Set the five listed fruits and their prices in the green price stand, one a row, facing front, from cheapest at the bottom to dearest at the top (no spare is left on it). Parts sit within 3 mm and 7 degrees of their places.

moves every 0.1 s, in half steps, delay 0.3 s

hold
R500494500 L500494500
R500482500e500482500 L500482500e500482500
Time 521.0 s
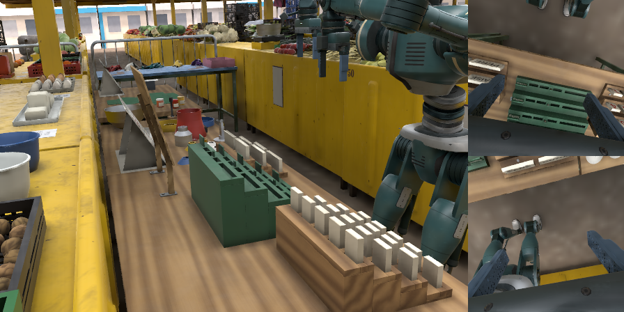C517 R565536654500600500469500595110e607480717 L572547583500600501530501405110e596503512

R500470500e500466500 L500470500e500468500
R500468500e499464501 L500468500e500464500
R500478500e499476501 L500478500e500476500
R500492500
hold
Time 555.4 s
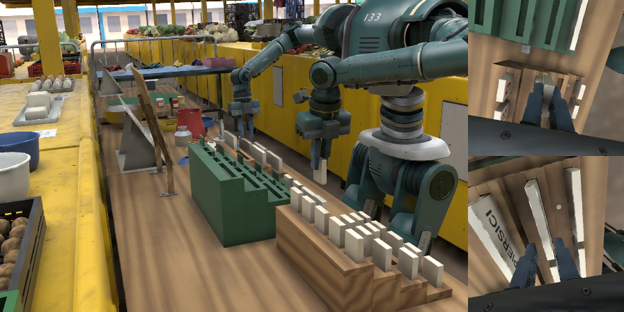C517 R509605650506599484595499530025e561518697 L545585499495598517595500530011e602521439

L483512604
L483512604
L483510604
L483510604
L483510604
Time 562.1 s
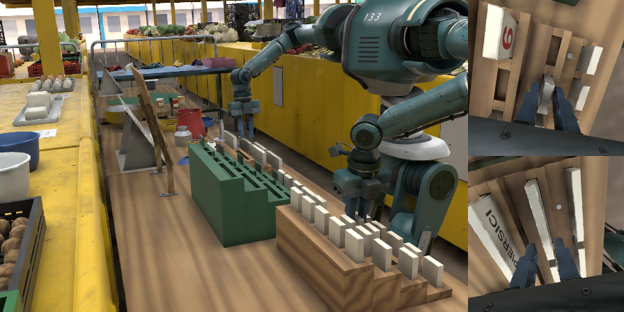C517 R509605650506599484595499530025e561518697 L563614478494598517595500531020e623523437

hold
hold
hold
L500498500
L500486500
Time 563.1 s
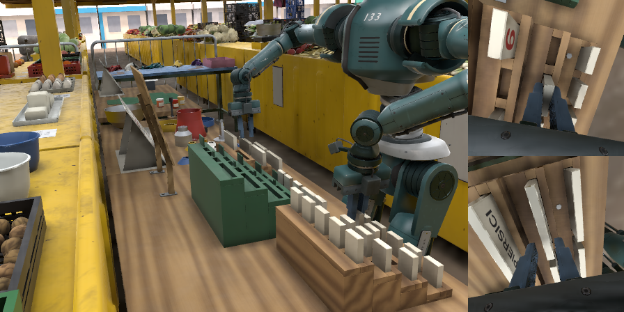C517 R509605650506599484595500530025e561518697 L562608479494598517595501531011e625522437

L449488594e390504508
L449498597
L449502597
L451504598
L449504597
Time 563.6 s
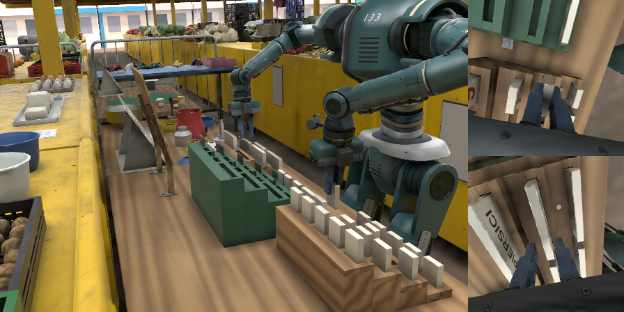C517 R509605650506599484595499530025e561518697 L551601500495598517595500531011e602522439

L449502597
L450502596e404512567
L450504596e411512573
L452508591e423514576
L457510583
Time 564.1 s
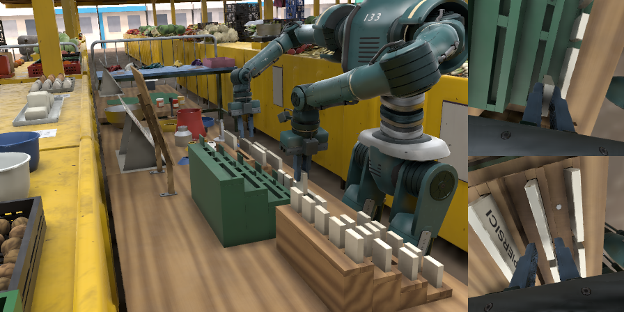C517 R509605650506599484595499530025e561518697 L538602525495598517595500531011e578527449

L470514557
L483514530
L492510512
hold
hold
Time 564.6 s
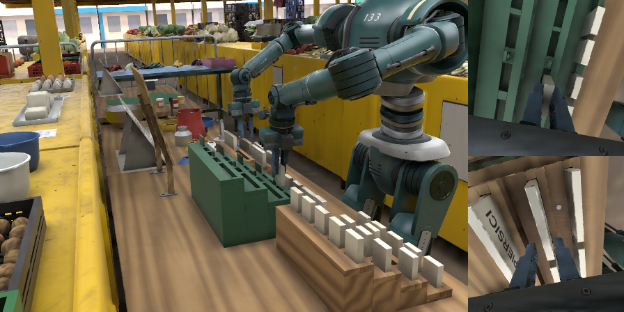C517 R509606650506599484595499530025e561518697 L527605546495598517595499531011e558531469

hold
R500504500 L503504500500502500500
R500508500499500501500 L503508500
R503514500 L503510500
R503522500 L500512500
R500528500 L500516500
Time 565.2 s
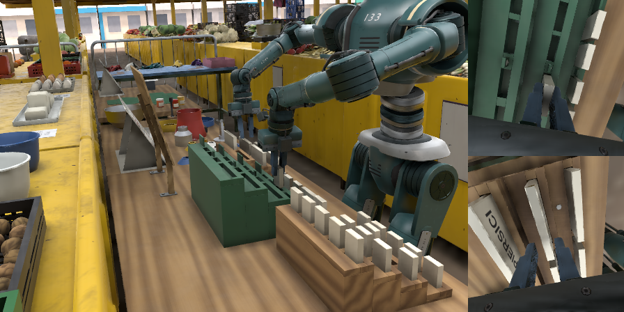C517 R508606650505599484595500530025e561518697 L527606546495598517595500530011e558532470

R500530500500500500495 L500518500
R500526500 L500516500
R500518500 L500512500
hold
L500502500
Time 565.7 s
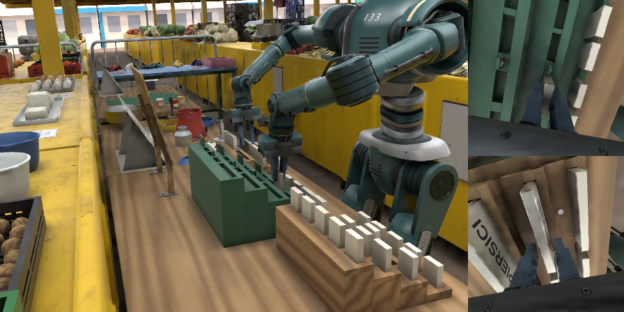C517 R509613650505598483595500530020e558520696 L527610546495598517595500530011e558535470

R500500500501500501480 L500502500500500500514
hold
R500500500
hold
R500498500 L500496500
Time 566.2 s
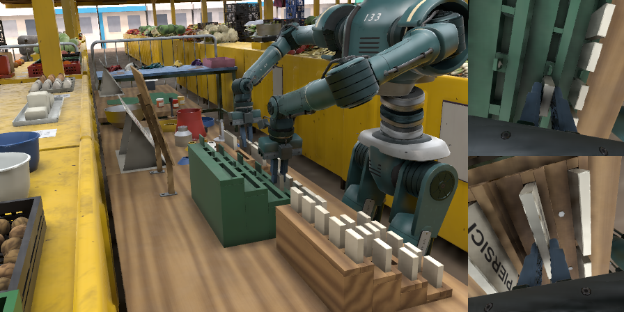C517 R509614650505599484595501530011e558520696 L527611546495598517595500530023e558535471

R500486500 L500486500
R500468500 L500470500
R499442499 L500444497
R500422494 L500424492
R506420476 L503424467
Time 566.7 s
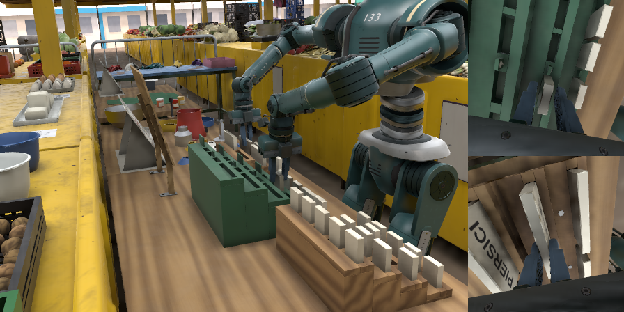C517 R509612650505599484595501530011e558520696 L527609546495598517595500530025e558535470

R511432453 L506434440
R515452424 L508454418
R520472404 L510474403
R521486397499500499500 L511486396e572482439
R521494394e429512471 L512490395e575482441
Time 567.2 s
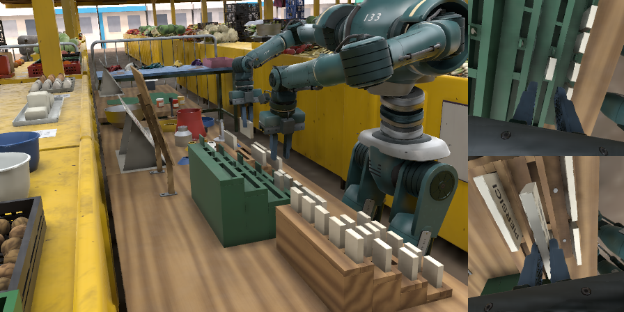C517 R510593642504599484595501530011e564517698 L528591537494598517595500530025e562525462

R521496394e420508460 L512492395
R521496394 L511492393
R522498396 L511492393499500499500
R524498397 L512492395
R521496397 L512492395
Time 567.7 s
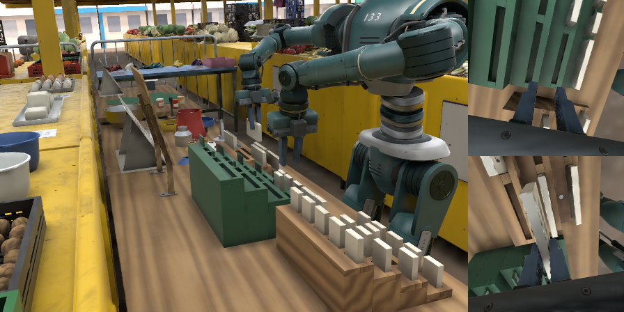C517 R517590611505599484595500530011e542521688 L532587505494598517595500530025e587519443

R521496397 L511496396
R522498396e428508404 L508506402
R519498396 L508514415
R519496396 L507520442
R522496396 L503522473e507496498
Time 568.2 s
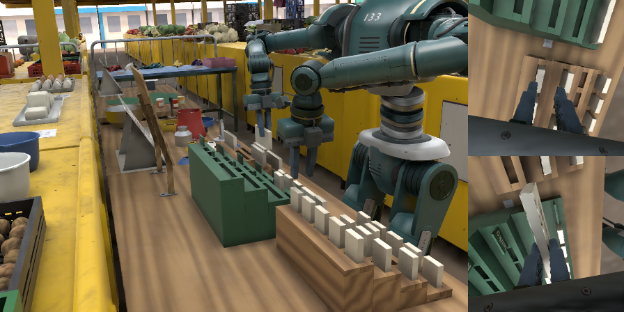C517 R523590582505599484595500530011e520525665 L534586477494598517595500530025e606519438

R521496397 L501516493e500496500
R519496396
R519498396 L500500500
R521498397
R521500397
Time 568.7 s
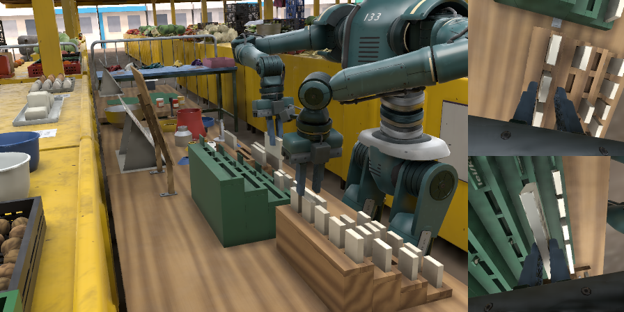C517 R528589553505599484595500530011e509527635 L535590469495598517595500530025e608519437

R521504397 L500500500
R518520403
R515538419
R509558451
R502568480
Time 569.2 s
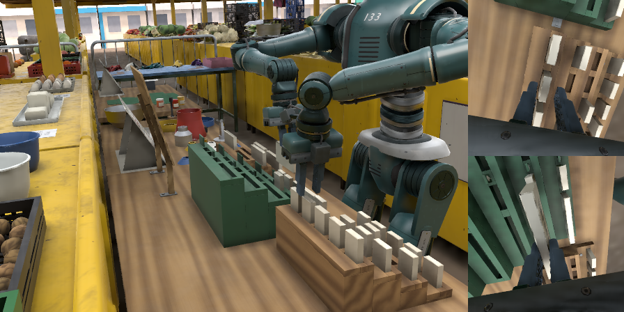C517 R534590525505599484595500530011e511530606 L535590469494598517595500530025e608519437

R498558496
R499540501
R500520500
R500506500
hold
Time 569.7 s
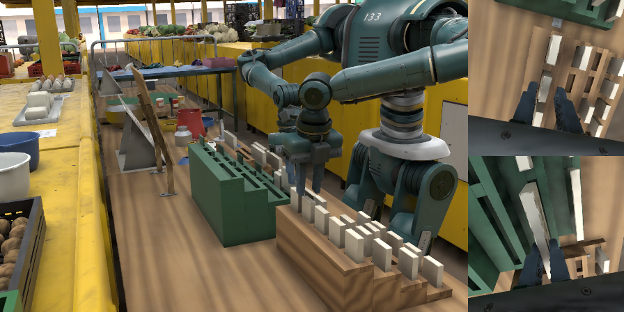C517 R536605518505599484595500530011e515538599 L535590469494598517595500530025e608519437

hold
hold
R501504501 L499510501
R501510501 L499520501501500501500
R500518500 L499530501
R500522500 L500536500500500500495
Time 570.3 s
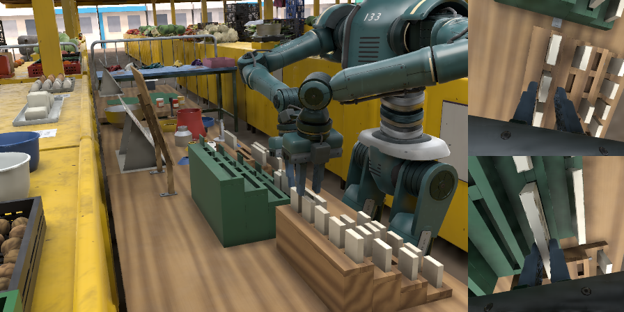C517 R536606518505598483595500530011e515539599 L535590469494598517595500530025e608519437

R500520500 L500532500
R500514500 L501524501
R500506500 L500512500
hold
hold
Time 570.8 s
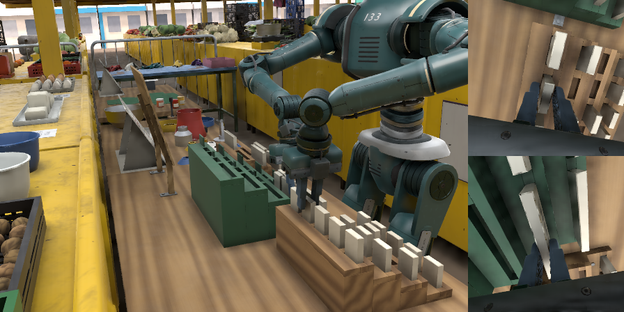C517 R536611518505599484595500530011e516541599 L535599469494598517595501530020e607522438

R500500500500500500514 L500500500500500500480
hold
hold
hold
R500498500 L500498500
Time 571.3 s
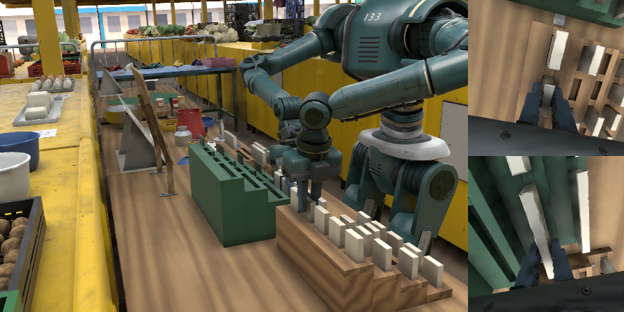C517 R536611518505599484595500530025e516541598 L535599469494598517595501530012e607522438

R500486500 L500486500
R500468500 L500470500
R500442503 L500446500
R499424507e483454509 L499426504
R499428531 L496424516
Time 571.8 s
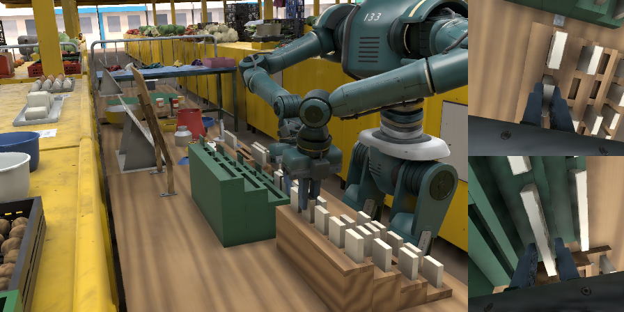C517 R536609518505599484595500530025e516541599 L535597469494598517595501530011e607522438

R498448558501500499500 L494434533500500500500
R498476585 L490456561
R496498602 L487478586
R496512608 L486498598
R498518609 L486510601
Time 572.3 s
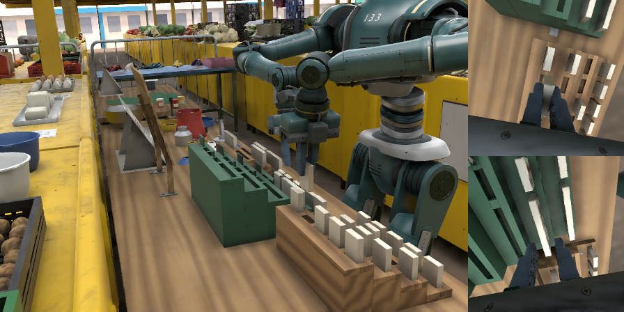C517 R536593527505598484595500530025e511531605 L534579474493598517595501530011e608518437

R498522609 L487514600e429492522
R499522608 L486514598e428490529
R499522610 L486516601e422500535
R498520609 L486518601
R498518606 L485514600
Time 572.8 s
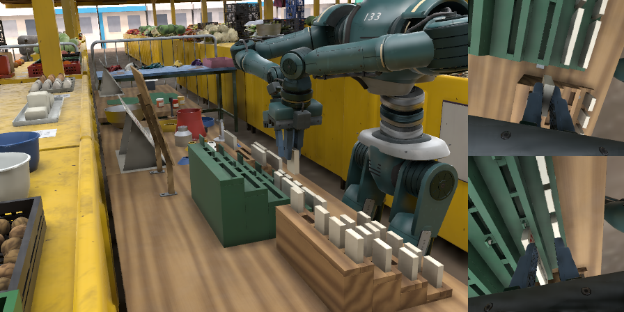C517 R534597560505598483595500530025e511531640 L530580504494598517595501530011e588516443

R498520606501500499500 L485514600
R496520608 L486516601
R496520608 L486516601
R498520606 L487516600e434510575
R498522606 L487520597e441510576
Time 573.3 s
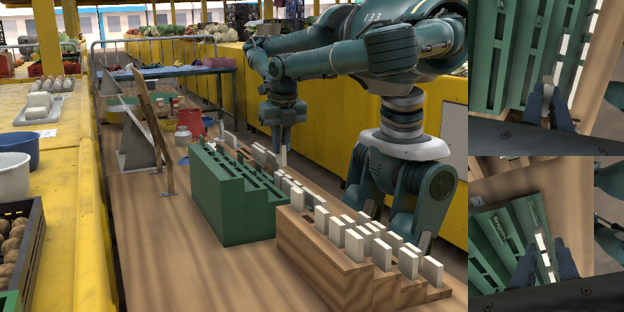C517 R534602587505599484595500530025e521530665 L527584529495598517595500530011e570519454

R496526599 L487534591e451522574
R495528588500500500500 L488548581e459530574
R497528560 L492560553
R500524533 L498566526
R499514513 L499554507
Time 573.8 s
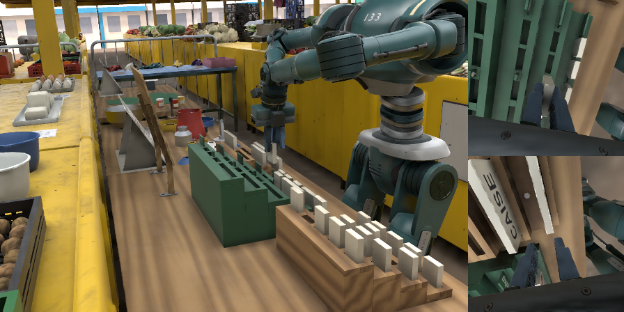C517 R533609618506599484595500530025e549523692 L523593557495598517595500530011e551525479

L499536501
L500518500
hold
hold
L501504499
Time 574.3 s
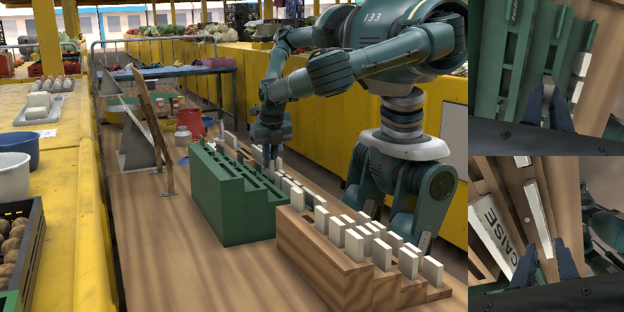C517 R532613622506599484595499530025e552523693 L523605561495598517595500530011e550532483

L501512499
L501520499
L500522500
L500520500
L500516500500500500514
hold
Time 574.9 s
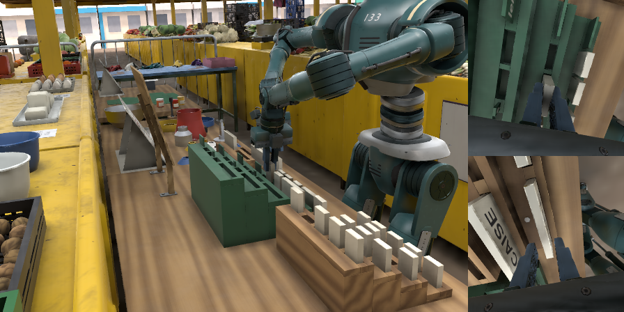C517 R532613622506599484595499530025e552523693 L523608561495598517595500530011e550533483

hold
L500500500
L500498500
L500488500
L500472500
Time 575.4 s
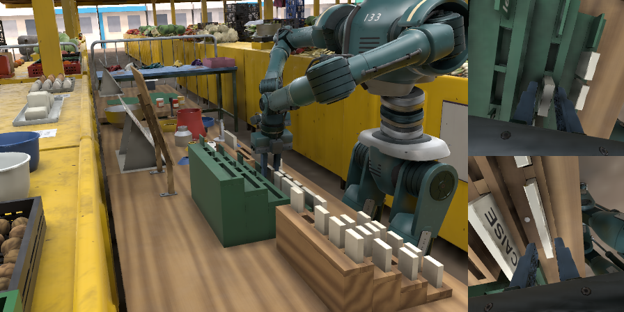C517 R532613622506599484595499530025e552523693 L523611561495598517595500530025e550535484

L500450497
L504432493
L516436477
L529450456
L542474436
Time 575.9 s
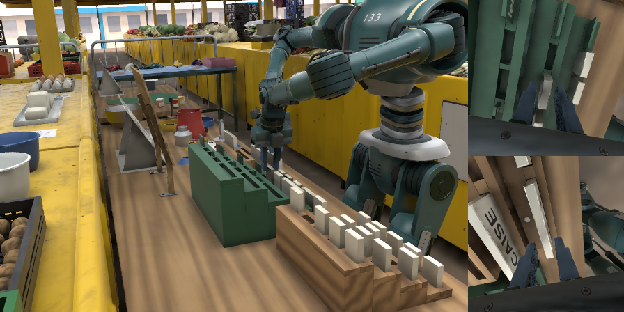C517 R532613622506599484595499530025e552523693 L523603561494598517595500530025e550530482

L553498424
L557512417
L557518417e563494428
L557520417
L556518418
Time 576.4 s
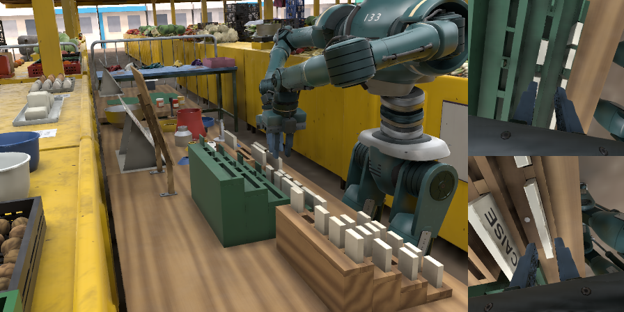C517 R532613622506599484595499530025e552523693 L534595545494598517595501530025e561525463

L556520418
L557520417
L557518417
L559518418499498499500
L559520418e610488465
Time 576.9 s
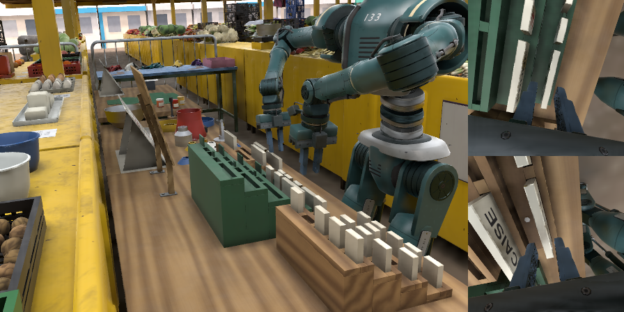C517 R532613622506599484595499530025e552523693 L549600522494598517595500530025e585525445

L556520418e613484474
L556520418
L556520418
L553522424
L545524436
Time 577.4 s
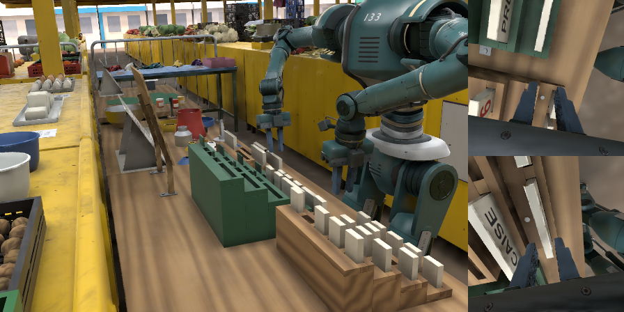C517 R532613622506599484595499530025e552523693 L563605501494598517595501531025e610523437

L531524455
L517520472
L507512490
L503504497
hold
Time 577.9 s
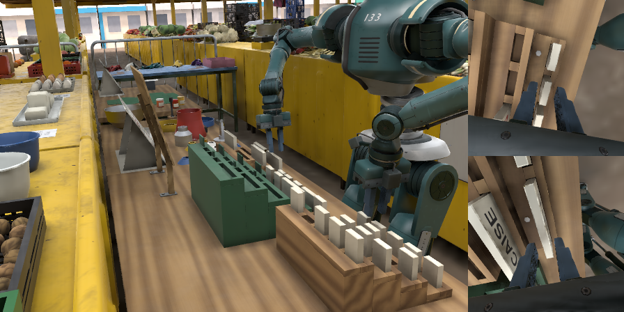C517 R532613622506599484595500530025e552523693 L576612482494598517595501531025e636521438

hold
L497522503500502500500
L497544503500502500495
L499544501
L499532501
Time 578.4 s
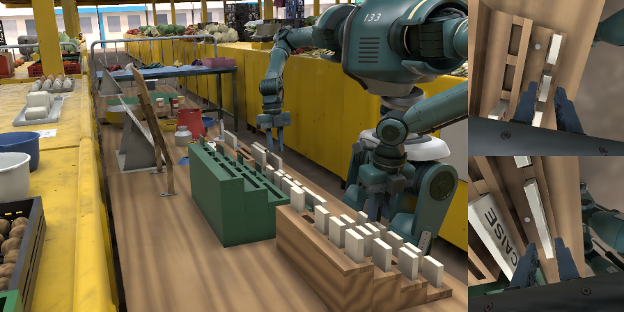C517 R532613622506599484595500530025e552523693 L577614482494598517595501531025e634521438

L500516500
L500504500
hold
L500500500501500501480
hold
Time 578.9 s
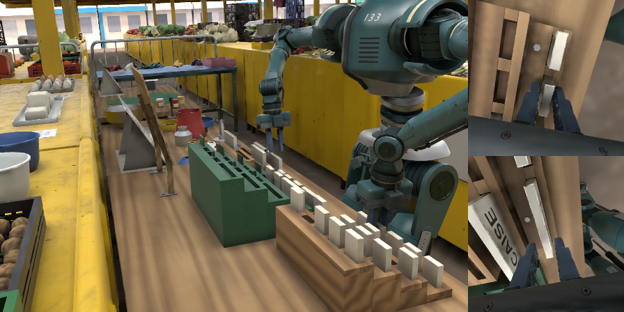C517 R532613622506599484595499530025e552523693 L576622482494598517595501530020e629523437

L500500500500500500500
hold
L500498500
L500486500
L500470500
L499442501
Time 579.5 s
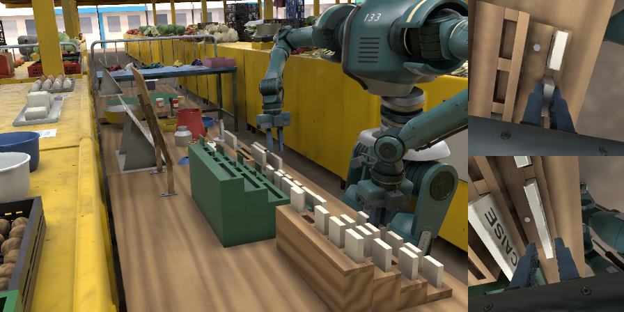C517 R532613622506599484595499530025e552523693 L576622482494598517595501530011e629523437

L496420504
L485418522
L472426542
L458444564
L448462580
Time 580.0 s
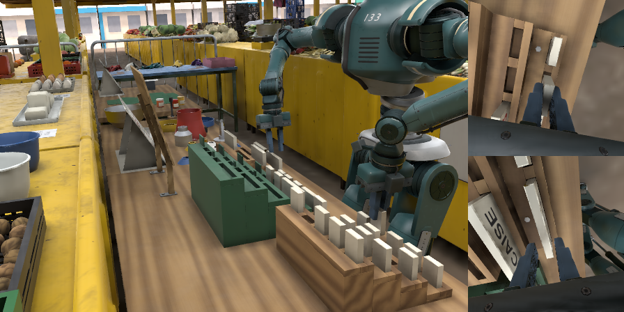C517 R532613622506599484595499530025e552523693 L576607483493598517595501530011e637520438

L443476589e364502498
L442484590e356496509
L443486589
L443486589
L442486590
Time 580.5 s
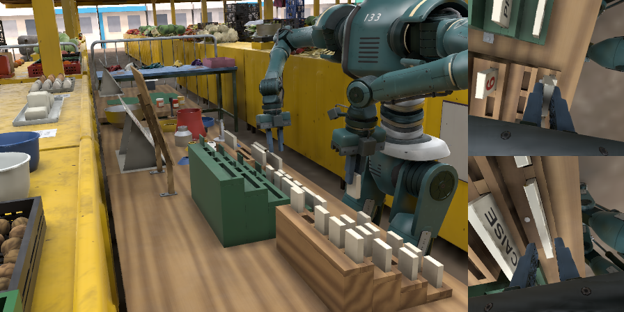C517 R532612622506599484595499530025e552523693 L563595503494598517595500530011e607520437

L443486592
L443486592e393498567
L442486590
L440484589
L443484589
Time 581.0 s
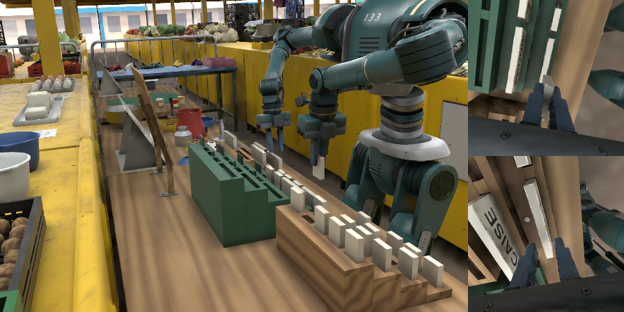C517 R532613622506599484595499530025e552523693 L547592528495598517595500530011e574521452

L443486589
L442488590
L443492592501500499500
L444500587e456500590
L454520571e469510575
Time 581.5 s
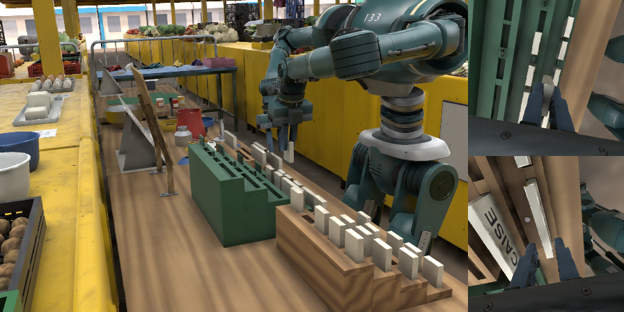C517 R532613622506599484595499530025e552523693 L532588552495598517595500530011e553522474

L464542554
L480566528
L493576507
L500564497
L501542499
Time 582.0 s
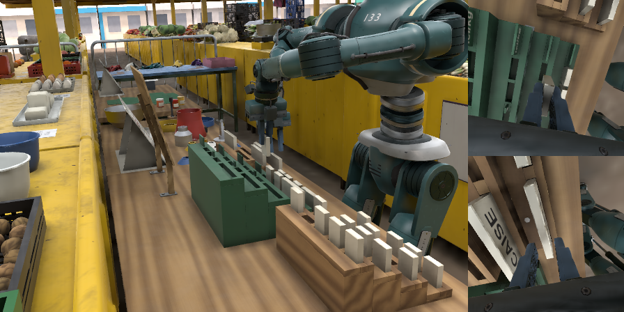C517 R532613622506599484595499530025e552523693 L519593572496598517595498530011e545527493

L500520500
hold
hold
R500510500 L501506499
R499520501 L501514499
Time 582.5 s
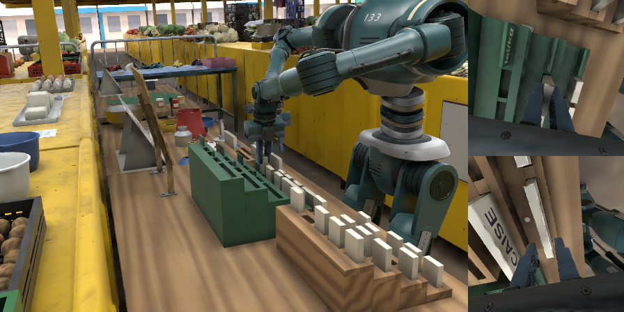C517 R532613622506599484595499530025e552523693 L519605573496598518595499530011e546533494

R499532501 L501520499
R500538500500500500495 L500524497
R501532499 L499520499
R500524500 L500516500
R500512500
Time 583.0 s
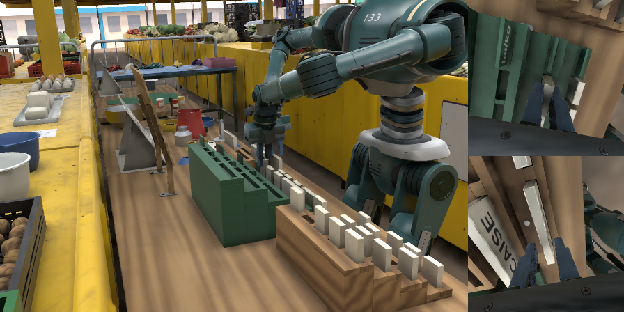C517 R532617622506599484595499530025e550524692 L519608573496598518595499530011e546534495

hold
hold
R500500500499500501480 L501502499500500500515
hold
hold
